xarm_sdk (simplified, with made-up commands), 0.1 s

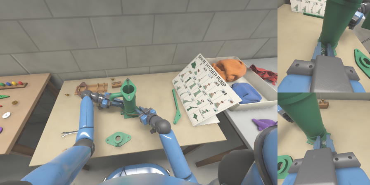R 479 -53 74, 76 45 -47, 51 -86 0, 19. L 541 59 73, -16 -93 -33, -99 17 0, 19. Base. Camera 107 -9 716, 63 -7 -78, -11 -99 0
right.set_servo_cartesian([479.0, -53.4, 73.9, -179.8, -61.8, 30.2])
right.set_gripper_position(174)
left.set_servo_cartesian([541.5, 58.8, 73.3, 179.2, -70.6, -98.8])
left.set_gripper_position(175)
base.move(0.0, 0.0, 0.0)

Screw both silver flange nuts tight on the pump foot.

right.set_servo_cartesian([478.7, -52.9, 73.6, -179.8, -61.8, 34.2])
right.set_gripper_position(245)
left.set_servo_cartesian([540.9, 58.9, 74.1, 180.7, -70.1, -96.6])
left.set_gripper_position(247)
base.move(0.0, -0.2, 0.0)
